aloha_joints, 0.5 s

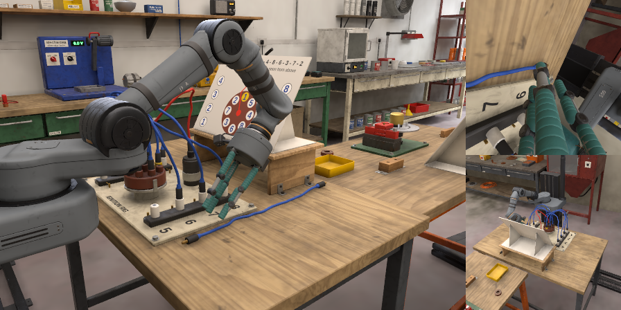R joints 23 -26 52 90 -33 100 -2, 418 -64 69, -70 -7 -72, -28 -89 36, 36. Torso joints 732. Base. Camera -45 -748 446, 58 76 -29, 79 -61 -1
[0.409, -0.453, 0.899, 1.567, -0.576, 1.743, -0.034, 0.28, 0.732, 0.000, 0.000, 0.000]

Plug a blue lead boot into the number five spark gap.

[0.517, -0.609, 0.925, 1.761, -0.424, 1.471, 0.101, 0.28, 0.733, 0.000, 0.000, 0.000]
